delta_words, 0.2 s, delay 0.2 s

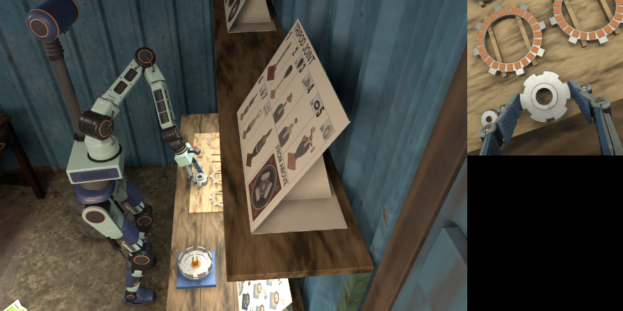R -197 1292 1348, 37 93 -3, -6 0 -100, 77. Base. Camera 2135, -1 65 76, 100 2 0

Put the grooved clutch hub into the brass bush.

R up 27 near 4 close 14 B500500500
